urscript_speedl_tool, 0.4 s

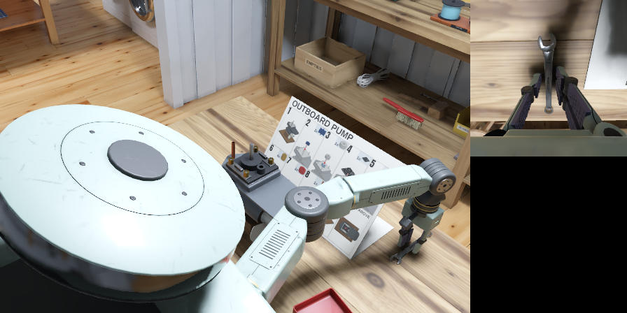R 491 979 828, 0 100 0, -60 0 80, 27. Base. Camera 1008, 0 63 78, 100 0 0

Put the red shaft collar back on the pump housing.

speedl(in_tool([0.077, -0.051, -0.158, 0.00, 0.00, 0.00]), a=5)
rq_move(199)
set_base([0.000, 0.000, 0.000])
